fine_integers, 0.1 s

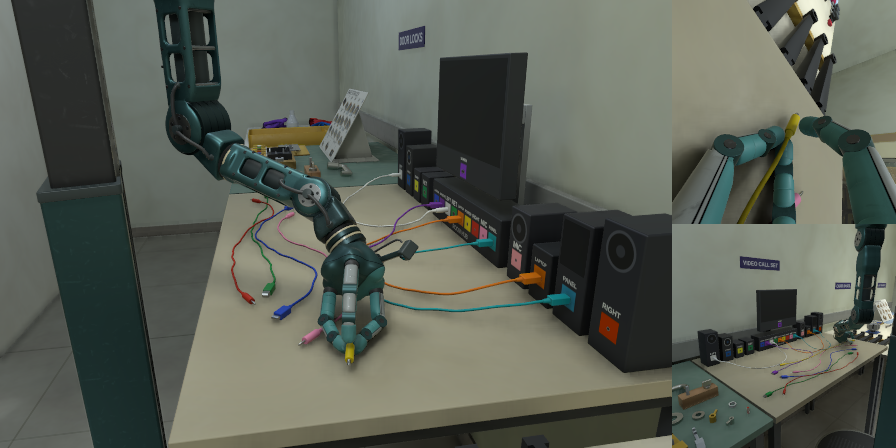R 184 -373 868, -41 -78 -47, -87 19 45, 12, tips 0 -9 153, 23 13 156, -6 4 152. Base. Camera -44 -892 1210, 36 88 -30, 92 -39 -3
18430,-37346,86801,15024,-14334,3401,1150,0,-858,15285,2296,1326,15598,-611,353,15211,0,0,0

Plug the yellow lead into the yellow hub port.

18417,-37334,86813,15022,-14336,3404,434,0,-813,15270,1396,826,15498,-520,316,15165,6,0,-1
